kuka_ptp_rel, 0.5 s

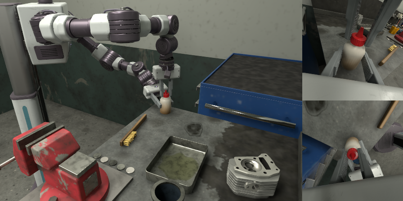R joints 97 46 -100 90 -85 4 45, 529 -319 941, 0 0 -100, -100 0 0, 28. L joints 44 -8 -60 60 -29 0 -150, 530 -327 900, 19 -95 -24, -98 -19 0, 50. Torso joints 734. Camera 240 -1188 1358, 22 87 -43, 97 -25 0

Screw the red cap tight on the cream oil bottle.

R: PTP_REL {A1 -0.53, A2 0.40, A3 0.61, A4 0.01, A5 0.13, A6 -0.12, A7 54.28}
R: GRIP(0.9)
L: GRIP(40.6)
